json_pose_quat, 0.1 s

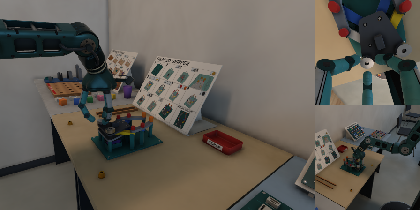R 501 -6 90, 1 1 -100, -89 -45 -1, 31, tips 0 -24 152, 21 12 153, -21 12 152. Base. Camera 203 -489 318, 73 61 -31, 66 -75 7
{"arm": {"position": [0.501, -0.006, 0.090], "rotation": [0.006, -0.851, 0.525, -0.003], "gripper": 0.031, "thumb": [0.000, -0.024, 0.152], "index": [0.021, 0.012, 0.153], "middle": [-0.021, 0.012, 0.152]}, "base": [0.000, 0.000, 0.000]}

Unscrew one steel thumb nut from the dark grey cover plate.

{"arm": {"position": [0.502, -0.005, 0.087], "rotation": [0.006, -0.768, 0.641, -0.008], "thumb": [0.000, -0.023, 0.152]}}
